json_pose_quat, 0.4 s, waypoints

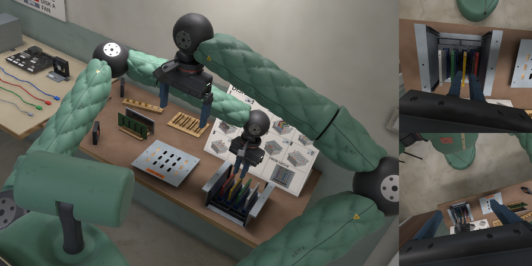R 424 -2 484, 0 0 -100, 0 100 0, 110. L 707 -89 121, -10 2 -99, 11 99 1, 18. Base. Camera -243 -410 1034, 70 37 -61, 55 -82 13
{"right": {"position": [0.424, -0.002, 0.484], "rotation": [0.001, 0.000, -1.000, 0.000], "gripper": 0.110}, "left": {"position": [0.707, -0.089, 0.121], "rotation": [0.052, -0.054, -0.997, -0.006], "gripper": 0.018}, "base": [0.000, 0.000, 0.000]}

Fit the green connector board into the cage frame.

{"right": {"position": [0.425, 0.001, 0.484]}, "left": {"position": [0.714, 0.056, 0.129], "rotation": [0.038, -0.255, -0.966, -0.013]}, "base": [0.000, 0.000, -0.001]}
